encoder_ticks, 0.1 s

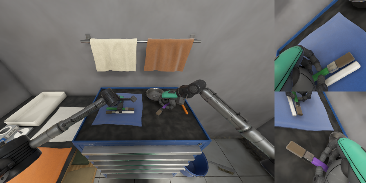R joints 33 46 -29 109 62 -73 -9, 482 -167 164, 1 0 -100, 70 71 1, 3, tips 18 33 106, 18 58 108, 6 44 65, -10 42 57, -22 42 52. L joints 43 36 -53 109 24 -82 55, 502 102 124, 1 0 -100, -100 0 -1, 3, tips 18 -33 107, 19 -58 108, 6 -44 64, -10 -41 58, -22 -41 52. Torso joints 360. Base. Head 0 36. Camera 100 0 579, 79 0 -61, 0 -100 0
2421,2566,1715,3292,2758,1216,1947,3,18,33,106,18,58,108,6,44,65,-10,42,57,-22,42,52,2538,2455,1440,3293,2320,1112,2673,3,18,-33,107,19,-58,108,6,-44,64,-10,-41,58,-22,-41,52,360,0,0,2048,2047,2458

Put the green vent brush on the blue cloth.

2421,2567,1715,3292,2758,1215,1948,0,17,35,105,19,53,105,6,45,65,-11,42,57,-21,42,52,2538,2450,1439,3287,2319,1111,2674,0,17,-35,105,20,-53,106,6,-44,64,-10,-42,57,-21,-41,53,360,0,0,2048,2046,2458
